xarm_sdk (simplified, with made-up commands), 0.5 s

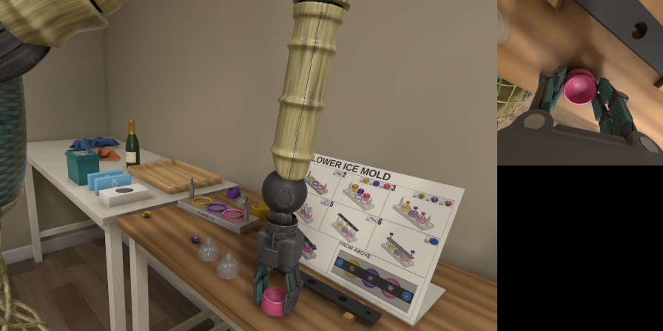R 372 -571 28, 0 -1 -100, -1 -100 1, 56. Base. Camera -172 -769 451, 86 44 -25, 47 -88 6
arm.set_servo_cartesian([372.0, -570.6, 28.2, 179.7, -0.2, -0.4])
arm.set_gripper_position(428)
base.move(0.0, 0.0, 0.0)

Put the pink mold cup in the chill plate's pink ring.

arm.set_servo_cartesian([389.7, -551.5, 73.8, 179.5, 0.0, 4.8])
arm.set_gripper_position(368)
base.move(0.2, 0.0, 0.0)
